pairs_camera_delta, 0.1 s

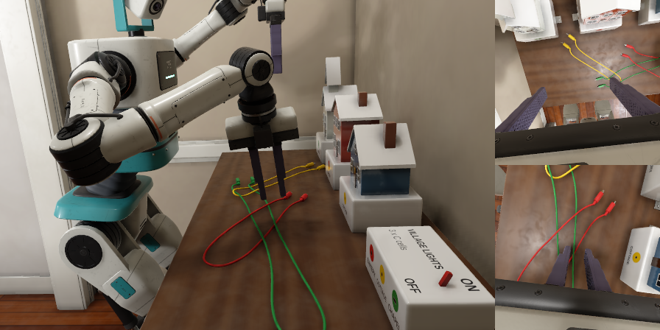R 51 52 817, 17 85 50, 98 -17 -4, 28. L 79 -266 1097, 5 96 28, -4 28 -96, 128. Base. Camera 352, -5 -96 -28

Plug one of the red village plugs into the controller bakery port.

R: position x=+20 y=-6 z=+29 rotation rx=+2.7 ry=+7.7 rz=+3.4 | L: position x=+0 y=+0 z=+0 | base forward=+0 left=+0 turn_left=+0.0
